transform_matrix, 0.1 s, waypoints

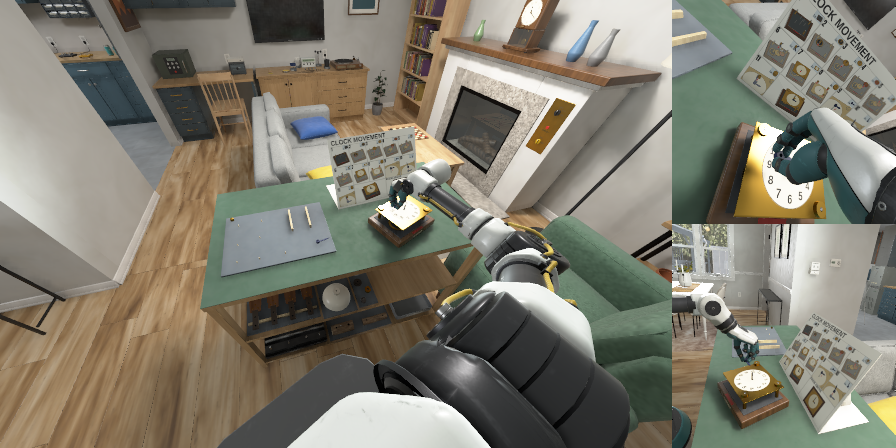R 447 -609 139, 0 0 -100, 97 -23 0, 5, tips 15 36 124, 24 55 125, 6 56 126, -10 43 56, -22 42 51. Base. Head -35 46. Camera 57 -54 698, 57 -40 -72, -58 -81 0
matrix: 0.231 0.973 0.000 0.447 0.973 -0.231 -0.002 -0.609 -0.002 0.000 -1.000 0.139; gripper: 0.005; thumb: 0.015 0.036 0.124; index: 0.024 0.055 0.125; middle: 0.006 0.056 0.126; ring: -0.010 0.043 0.056; little: -0.022 0.042 0.051
base: 0.000 0.000 0.000
head: -0.619 0.800

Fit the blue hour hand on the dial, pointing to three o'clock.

matrix: 0.218 0.976 0.001 0.445 0.976 -0.218 0.002 -0.643 0.002 0.001 -1.000 0.150; gripper: 0.000; thumb: 0.015 0.046 0.121; index: 0.023 0.051 0.123; middle: 0.006 0.051 0.124; ring: -0.011 0.042 0.057; little: -0.021 0.041 0.052
